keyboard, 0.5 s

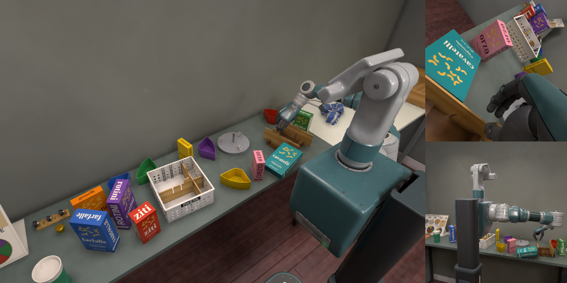R 344 792 1027, -19 97 15, -74 -4 -67, 14, tips 15 32 124, 24 61 125, 6 61 125, -10 40 66, -21 39 59. Base. Camera 921, -1 65 76, 100 1 0

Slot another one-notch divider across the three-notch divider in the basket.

> a3 f28 s5 i1 l1 x1
